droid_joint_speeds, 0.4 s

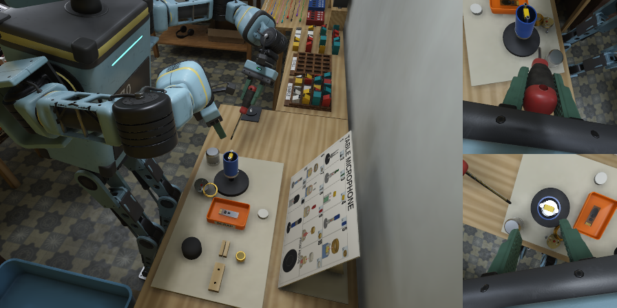R joints 115 18 -106 123 -104 66 -104, 358 7 270, 26 20 -94, 55 -84 -2, 52. L joints 94 54 -91 99 -56 73 -70, 415 187 264, -28 -57 -77, -94 34 9, 31. Torso joints 502. Base. Camera 582 -687 889, -18 68 -71, 97 24 -2

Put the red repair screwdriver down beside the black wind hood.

[-0.16, -0.03, 0.01, 0.01, -0.78, -0.50, -0.41, 0.52, 0.01, 0.00, 0.01, 0.00, 0.01, 0.00, -0.01, 1.00, -0.003, 0.000, 0.000, 0.000]
